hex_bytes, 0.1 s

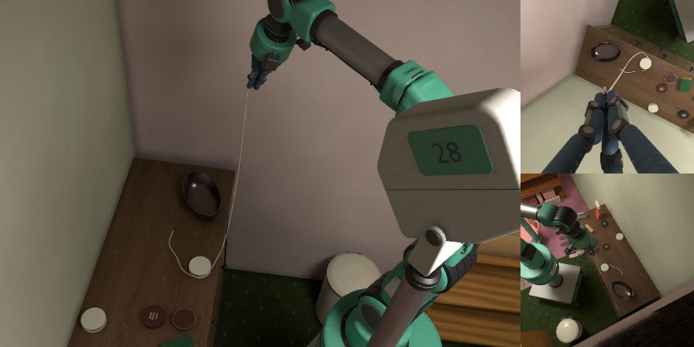R 59 904 1124, -20 96 22, 84 28 -47, 5. Camera 2440, 6 74 67, 100 -8 0

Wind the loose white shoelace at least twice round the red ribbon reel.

7ED6F188B8288067FFFF2
